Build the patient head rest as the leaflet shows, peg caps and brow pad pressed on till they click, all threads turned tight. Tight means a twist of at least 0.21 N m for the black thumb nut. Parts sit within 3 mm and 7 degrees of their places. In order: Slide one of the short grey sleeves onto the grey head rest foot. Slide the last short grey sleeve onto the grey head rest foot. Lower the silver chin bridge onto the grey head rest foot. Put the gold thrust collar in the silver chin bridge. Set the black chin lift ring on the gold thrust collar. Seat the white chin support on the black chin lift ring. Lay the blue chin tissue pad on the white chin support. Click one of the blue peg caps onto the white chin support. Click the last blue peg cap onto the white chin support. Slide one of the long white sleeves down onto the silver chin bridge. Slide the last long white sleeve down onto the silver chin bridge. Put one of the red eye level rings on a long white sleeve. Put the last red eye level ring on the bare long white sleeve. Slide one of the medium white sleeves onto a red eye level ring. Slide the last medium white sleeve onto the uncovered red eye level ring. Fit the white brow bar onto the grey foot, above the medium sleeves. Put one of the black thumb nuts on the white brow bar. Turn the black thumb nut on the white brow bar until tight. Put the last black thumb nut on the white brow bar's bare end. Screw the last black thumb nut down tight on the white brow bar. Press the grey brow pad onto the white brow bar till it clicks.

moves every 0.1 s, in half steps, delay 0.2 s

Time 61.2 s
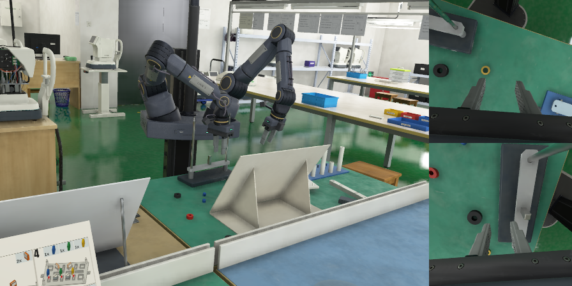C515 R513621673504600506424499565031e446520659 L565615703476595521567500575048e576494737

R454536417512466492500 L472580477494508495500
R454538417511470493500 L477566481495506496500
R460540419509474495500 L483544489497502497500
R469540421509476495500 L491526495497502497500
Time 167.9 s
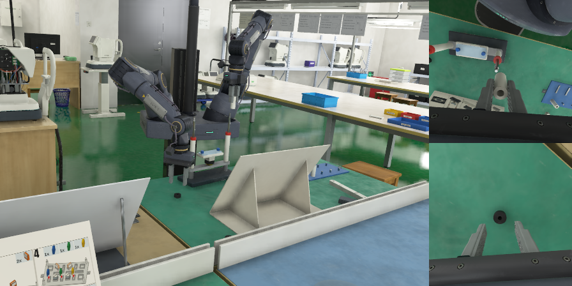C515 R473640626500600500404500527046e413538652 L525568701500600500571500570021e554479767

hold
L491506498
L483514496
L484522497
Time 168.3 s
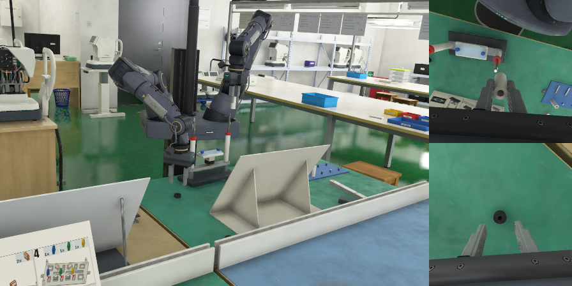C515 R473640626500600500404500527046e413538652 L525568701500600500571500570021e554479767

L490528500
L496530502
L499528502
L500520503
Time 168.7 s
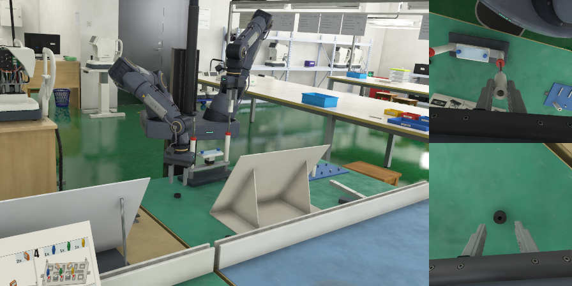C515 R473640626500600500404500527046e413538652 L522573700500600500571500570021e554478762

L500514503
L500506503
hold
hold
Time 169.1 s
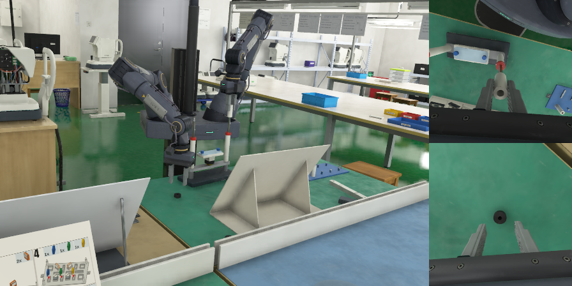C515 R473640626500600500404500527046e413538652 L522578700500600500571500570021e554478759

L499516502
L499534502
L500554503
L500564503
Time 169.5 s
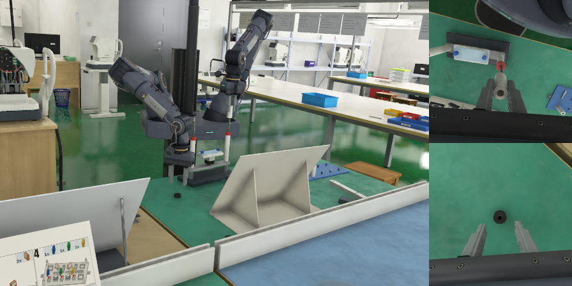C515 R473640626500600500404500527046e413538652 L522580700500600500571500570021e554478758

L500556503
L499538502
L499522502e506508477
L500510503500500500513e507506485
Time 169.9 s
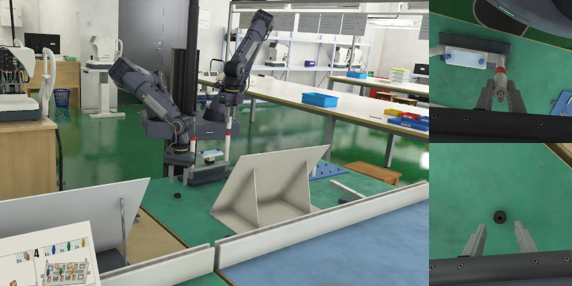C515 R473640626500600500404500527046e413538652 L522592700500600500571500570021e553479748

L500504503
hold
hold
hold
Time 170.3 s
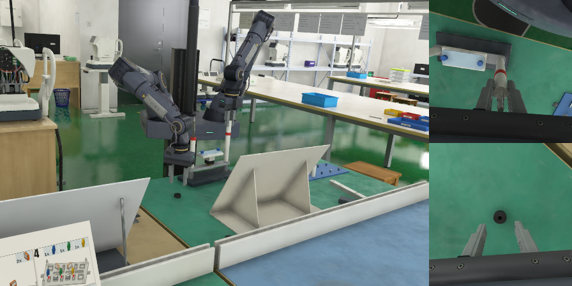C515 R473640626500600500404500527046e413538652 L522596700500600500571500570021e554480744

hold
hold
hold
L500484503
L500466503
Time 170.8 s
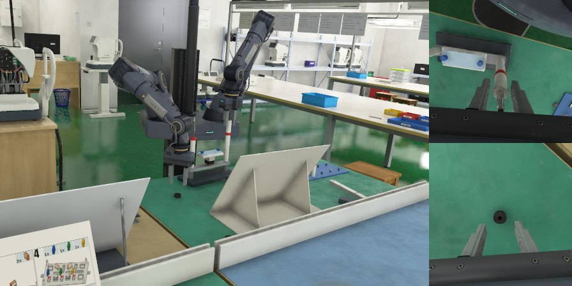C515 R473640626500600500404500527046e413538652 L522596700500600500571500570034e554480744

L499442502
L500424500500500500506
L506424502
L513436503
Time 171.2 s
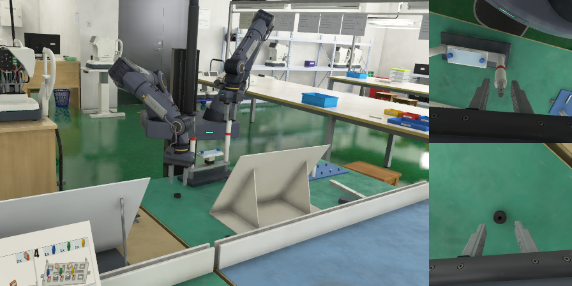C515 R473640626500600500404500527046e413538652 L522586700500600500571500570034e554479751

L539460503
L564490503
L583510506
L597520507
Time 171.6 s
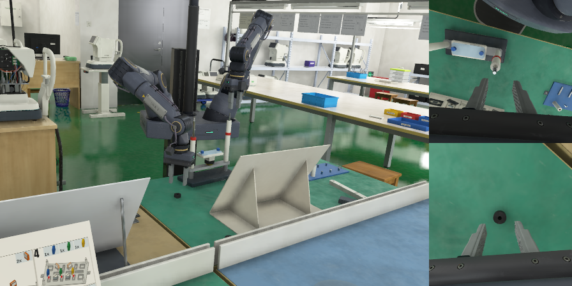C515 R473640626500600500404500527046e413538652 L528575701500600500571500570040e555478763

L599528508
L597536507
L590546506
L587556507
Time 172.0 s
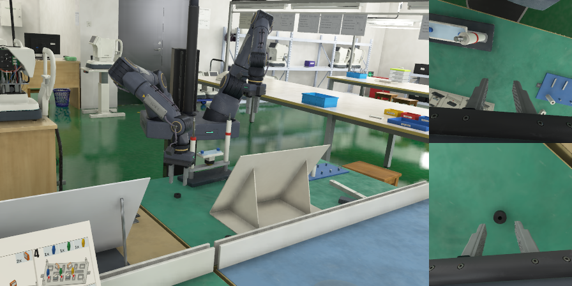C515 R473640626500600500404500527046e413538652 L549580701499600501571500570040e555479767

L582562510
L576564511
L580566513
L581562514
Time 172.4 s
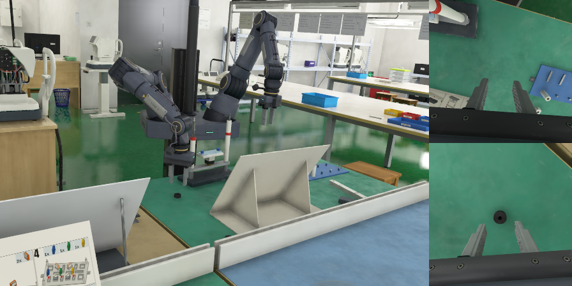C515 R473640626500600500404500527046e413538652 L568593703499600501571500570040e558480760

L583556516
L585556515
L585554515
L589554518
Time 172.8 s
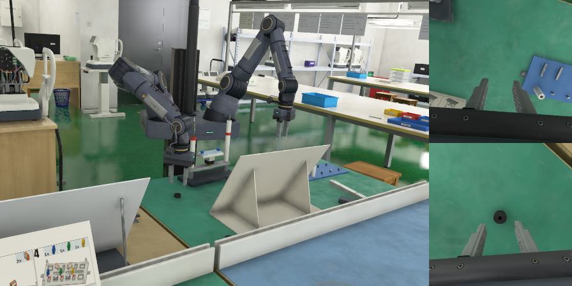C515 R473640626500600500404500527046e413538652 L586607706499600501571500570040e566484750

L589552518
L587550517
L585548515
L587548517
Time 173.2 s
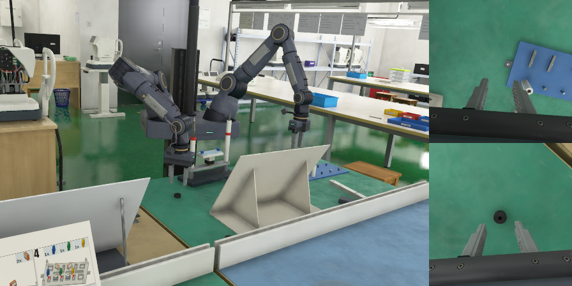C515 R473640626500600500404500527046e413538652 L605619709499600501571500570040e577493743

L574542514
L561534514
L542522508
L526512506
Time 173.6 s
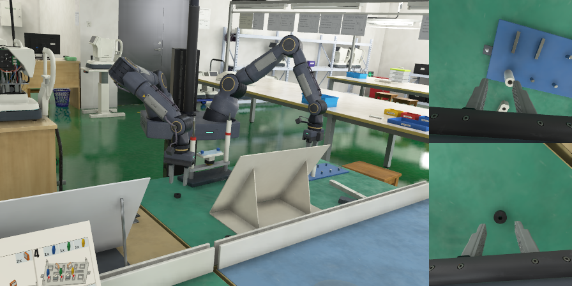C515 R473640626500600500404500527046e413538652 L623629712499600501571500570040e589504741

L510504503
hold
L499498502498500499500
hold
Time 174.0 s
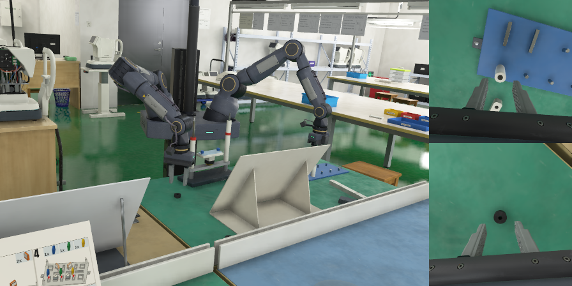C515 R473640626500600500404500527046e413538652 L628632713499600500571500570040e592509741

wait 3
L497496500
hold
L497498500
hold
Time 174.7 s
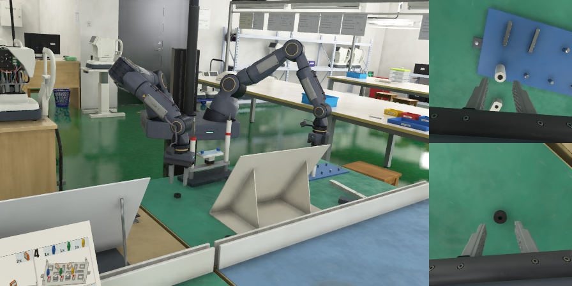C515 R473640626500600500404500527046e413538652 L628631713500600500571500570040e592509741

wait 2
L496508502
L496520502
L499538502
L500548503
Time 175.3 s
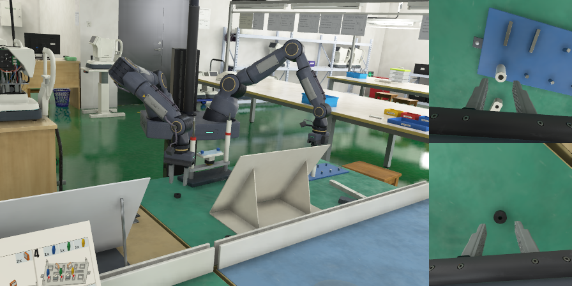C515 R473640626500600500404500527046e413538652 L628632713500600500571500570040e592509741

L500544503
L499532502
L497522500
L497514500
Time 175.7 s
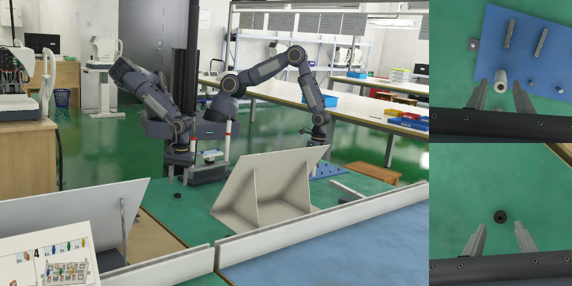C515 R473640626500600500404500527046e413538652 L628642713500600500571500570040e596516738

hold
hold
L499498502500500500460
L499498502
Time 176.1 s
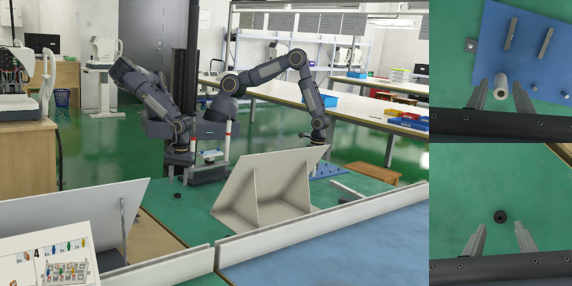C515 R473640626500600500404500527046e413538652 L628645713500600500571500570040e597518737

hold
hold
hold
hold
